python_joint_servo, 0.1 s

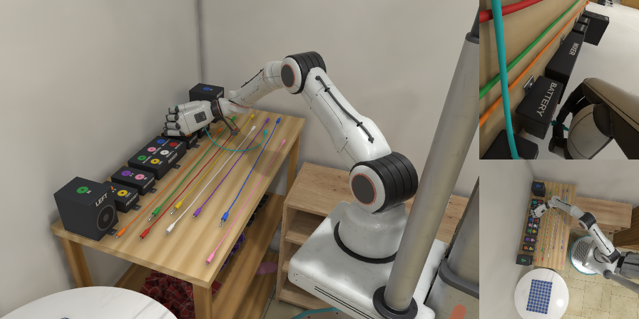R joints 23 58 70 -68 -71 -3, 898 -121 904, 93 5 -35, -5 100 0, 0, tips 25 53 155, 26 78 157, 9 64 89, -14 62 79, -31 59 72. Torso joints 503. Base. Camera -112 773 1620, 50 -67 -55, -80 -60 1
arm.servo_j([0.410, 1.020, 1.226, -1.191, -1.244, -0.058])
arm.gripper.move(0.000)
arm.move_thumb(0.025, 0.053, 0.155)
arm.move_index(0.026, 0.078, 0.157)
arm.move_middle(0.009, 0.064, 0.089)
arm.move_ring(-0.014, 0.062, 0.079)
arm.move_little(-0.031, 0.059, 0.072)
torso.move(0.503)
base.move(0.000, 0.000, 0.000)

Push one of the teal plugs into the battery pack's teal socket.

arm.servo_j([0.410, 1.039, 1.222, -1.188, -1.244, -0.068])
arm.move_thumb(0.031, 0.081, 0.137)
arm.move_index(0.032, 0.052, 0.140)
arm.move_ring(-0.015, 0.061, 0.079)
arm.move_little(-0.031, 0.060, 0.072)
base.move(0.000, 0.000, -0.001)
